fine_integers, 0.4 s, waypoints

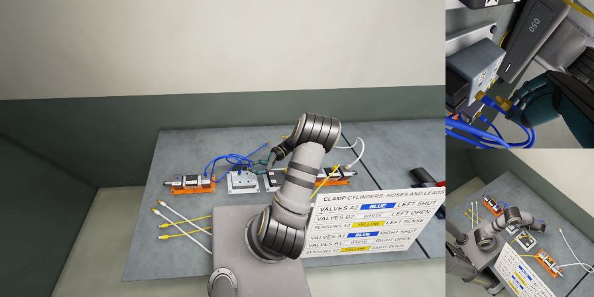R 323 12 965, 13 97 -22, -99 13 0, 8, tips 14 28 105, 21 49 105, 5 49 105. Base. Camera 13 154 1543, 59 -3 -81, -6 -100 0
32324,1234,96477,-12608,14358,10090,841,1408,2760,10466,2056,4864,10547,509,4858,10526,0,0,0

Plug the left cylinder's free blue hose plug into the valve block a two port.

32219,1333,94884,-12463,14192,10136,0,1616,4813,9666,1790,3712,10099,471,3930,10072,-7,-8,-3
